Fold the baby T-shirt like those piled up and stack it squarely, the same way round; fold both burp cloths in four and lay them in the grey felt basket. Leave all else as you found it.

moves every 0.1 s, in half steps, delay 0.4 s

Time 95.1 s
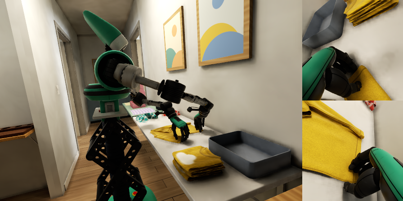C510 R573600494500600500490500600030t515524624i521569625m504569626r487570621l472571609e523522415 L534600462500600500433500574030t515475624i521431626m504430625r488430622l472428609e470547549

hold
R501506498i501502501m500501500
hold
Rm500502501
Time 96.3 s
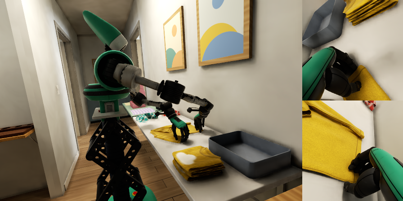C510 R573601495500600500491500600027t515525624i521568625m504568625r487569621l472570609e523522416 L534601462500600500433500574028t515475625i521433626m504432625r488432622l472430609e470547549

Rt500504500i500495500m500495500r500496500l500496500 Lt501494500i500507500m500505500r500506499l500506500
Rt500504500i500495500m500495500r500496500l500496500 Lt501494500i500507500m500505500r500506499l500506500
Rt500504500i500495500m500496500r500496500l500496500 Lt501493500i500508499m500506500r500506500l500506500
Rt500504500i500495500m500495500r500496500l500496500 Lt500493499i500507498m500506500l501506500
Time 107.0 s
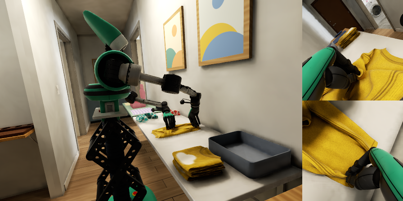C510 R569598507511589457478545587000t515539625i522549625m508550625r487547621l473549609e526515445 L521596500504589455492545589000t513455623i522449626m503449626r487453622l472451610e448544579

L497500508
hold
hold
R500500500
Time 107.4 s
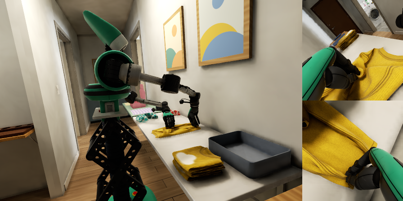C510 R568598509512588454479547585000t515539625i522549625m508550625r487547621l473549609e525515448 L520596503503588453496547588000t513455623i522449626m503449626r487453622l472451610e448544580

hold
hold
hold
hold
hold
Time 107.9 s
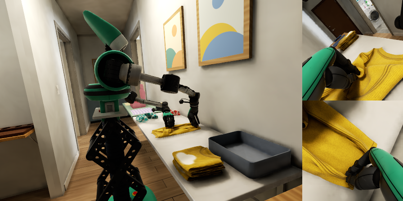C510 R568598510512588454479548585000t515539625i522549625m508550625r487547621l473549609e525515449 L520596504502588452496548588000t513455623i522449626m503449626r487453622l472451610e448544580

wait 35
L503500499500502500500
L504500499503504499500
L509500499504504499500
L511500497504504501500e522490497
R499500502 L511500497504504501500e523490495
L511498497504504499500e519494494
L509500497504504499500
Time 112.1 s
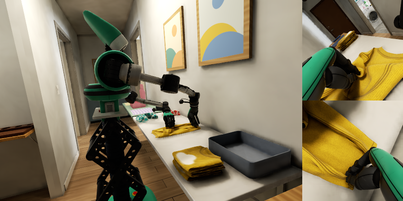C510 R568598510512588454479548585000t515539625i522549625m508550625r487547621l473549609e525515449 L521596504502588453498547588000t512455623i522449626m503449626r487453622l472451610e449544579

L507500498504504499500
hold
L500500500500500500500
L500500500t508466480
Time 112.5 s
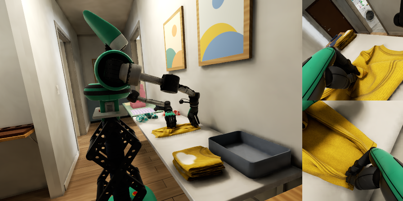C510 R568598510512588454479548585000t515539625i522549625m508550625r487547621l473549609e525515449 L523597504500590456501544590000t512455623i522449626m503449626r487453622l472451610e453542578

hold
hold
hold
R501498498504500501500 L500498500506498500500
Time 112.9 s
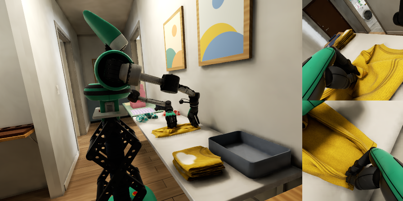C510 R568598510512588454479548585000t515539625i522549625m508550625r487547621l473549609e525515449 L524597504499590457502543590000t512455623i522450626m503449626r487453622l472451610e455542577

R501496498509500503500t504535482i497484492m497491495r500503501l499503501 L501496498511498499500t507472485i497519491m502508495r500496500l500497500
R501496498513500504500t502513493i499502499m496504498r500508500l498511501 L501496498513498500500t504494496i498502498m501496499r500490500l499488501
R501498496513500504500t500491499i500515500m497516501r499519501l499518501e508498477 L499496497513496500500t503515501i499486501m501488500r499481501l499481501
R499498496511500504500t500484500i499518500m498517501r500522501l500516500 L499496497513496500500t503521502i500482500m500484500r500485500l500481500
R499496497511500504500t501479501i499518499m499516501r500514500 L500496500513498500500t504524502i500482499m501485500r501492499l501489499
R501496498513500504500t500489501i499508500m499507500r501505499l501507499 L500496500513498500500t501512501i500491499m500492500r501493499l501495499
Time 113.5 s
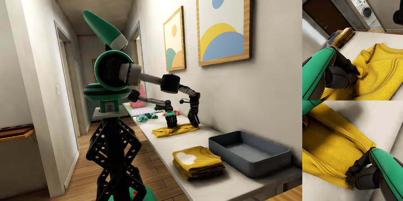C510 R569598510511590457478545587000t515539625i522550625m508550625r487548622l472549609e525515447 L524596504500592460501540592000t512455623i522449626m503448626r487453622l472451610e455541578

R501496498513500504500t500497500m500502500 L501496498513496500500t500503500i500498500m500498500r500495500l501498499
R501496496513500504500t500501500m500499500 L499496497514496502500i500501500
R499498497512500502500i500499500 L499496497512498502500
R501498498 Lt500499500
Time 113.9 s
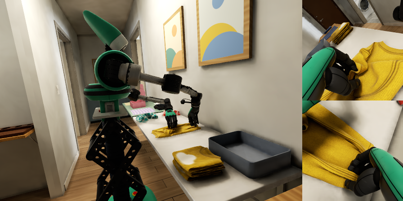C510 R569597510508593465477536591026t515527624i521568625m504568626r487570623l471568610e526515442 L524596504501595469499531595026t515473625i521432626m504432626r488435622l472430610e456539580

R500498500502500501500 L500500500503500499500
L500498500
hold
hold
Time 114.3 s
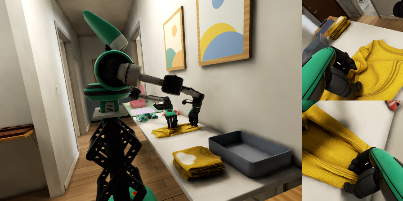C510 R569597509506597475477526594031t515524624i521570625m504569626r488569622l472572609e527516437 L524595504500598479496521598031t515476625i521431625m504430626r488431622l473428609e457537581

R499490497508502503500 L501488498504498501500
R499476496514502502500 L499478496510498501500
R500466494520506504500 L500468494515496501500
R499460491522508505500 L497462495514492502500
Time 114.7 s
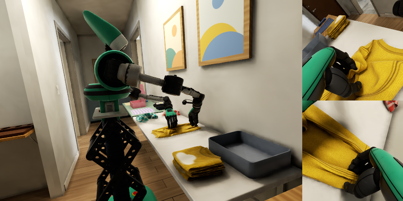C510 R569597510506597476476525594030t515524624i521570625m504569626r488569622l472572609e527516437 L524595504501598480496520598031t515476625i521431625m504430626r488431622l473428609e457537581

R493460483518510504500 L493466502510486501500
R485464476514514502500 L487472508506482502500
R475470462510516501500e493482420 L479476514504476501500
R464472450508518501500 L472478520504472501500
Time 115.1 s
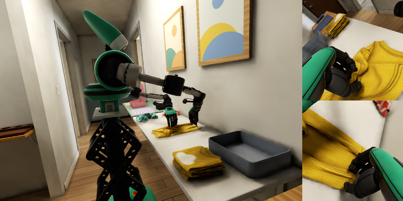C510 R569592509503599484478516596030t515524624i521570625m504569626r488570622l472572609e527516430 L524591503501599486494514599031t515476625i521431625m504430626r488430622l473428609e459535582

R456474441508518503500 L467482525504470501500
R450478439506518502500 L466486527502468501500e454478537
R451484444504518501500 L465488529502470501500
R454490449504518501500 L468490527502470501500
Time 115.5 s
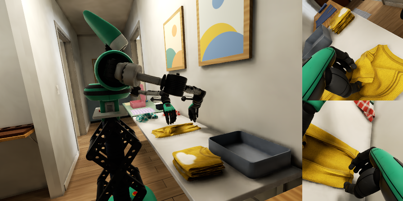C510 R566584504501600495488505599030t515524624i521570625m504569626r488570622l472572609e526514415 L522585505501600493480507598031t515476625i521431625m504430626r488430622l473428609e456531587

R454494453501518503500 L470494526501472503500
R455494458499518502500 L472496527501472503500
R454496460499516502500 L472496527503472503500
R454498460500516500500 L472496527504474501500
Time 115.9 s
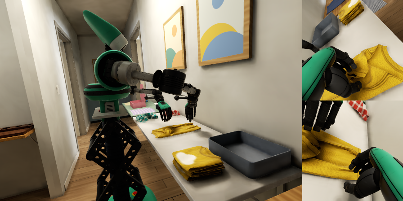C510 R556579492501600500502500600030t515524624i521570625m504569626r488570622l472572609e520510395 L514582511502600495458505591031t515476625i521431625m504430626r488430622l473428609e446527595

R452498461500516500500 L472498527501474503500
R449498462499516502500 L472498529501472503500
R449498464499516502500 L473498531503472503500
R451498465500516500500 L474498529503474503500
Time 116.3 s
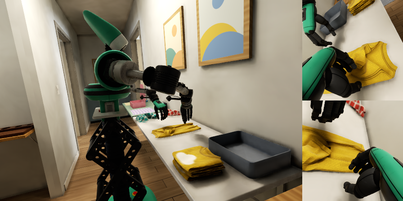C510 R546578482500600500515500599030t515524624i521570625m504569626r488570622l472572609e513507383 L508580517502600497439503579031t515476625i521431625m504430626r488430622l473428609e436524599

R461498472500512500500 L479500525501478503500
R470500482499508502500 L486500518502484501500
R484500491 L492500510
R495500496500502500500 L497500503500498500500
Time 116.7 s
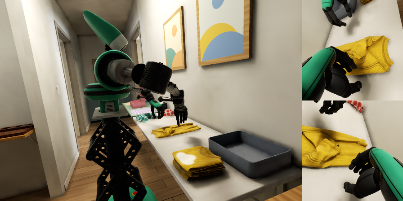C510 R535578474500600500528500596030t515524624i521570625m504569626r488570622l472572609e504504373 L502580524501600499424501565031t515476625i521431625m504430626r488430622l473428609e427520602

hold
hold
R487500506500504500500t500498500i500502500m500502500r500502500l500502500 L497500489499496502500t500502500i500498500m500498500r500498500l500498500
R470502513498510499500 L497502478499490502500
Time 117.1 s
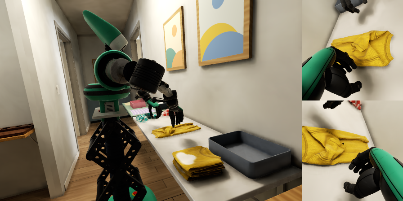C510 R528578469500600500534500594030t515524624i521570625m504569626r488570622l472572609e498502369 L499580528500600500417500555031t515476625i521431625m504430626r488430622l473428609e422517603

R456506519498516499500r500502500 L494504468500486500500r500498500
R448510523500518500500 L492506461502482501500
R448512525500518500500e516522516 L492508460500482500500
R452516524500516500500 L494512462501484498500
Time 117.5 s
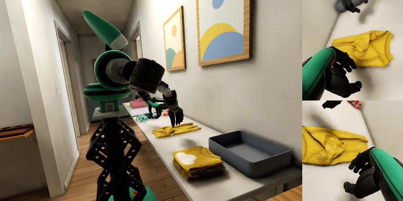C510 R527578469500600501536499593031t515524624i521570625m504570626r488570622l472572609e498502369 L498580527500600500416500554031t515476625i521430625m504430626r488430622l473428609e423518603

R457520522500514500500 L495516469500486500500
R462524519500512500500 L497518472500488500500
R468526519500508500500 L494522473500490500500e511528478
R473528517500506500500 L495524475500494500500
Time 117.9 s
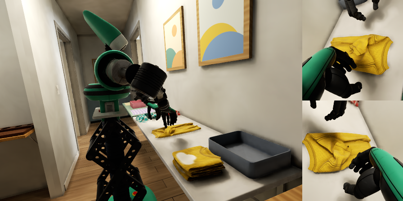C510 R517580474500600500547500588034t515522624i521572625m504571626r488572622l472574609e500506371 L497581519499600499410500543034t515478625i521429625m504428626r488428622l473426609e426526599

R478534516 L498528480
R485538514500502500500 L497534484500498500500
R491542510 L497542491
R495546503 L499546496
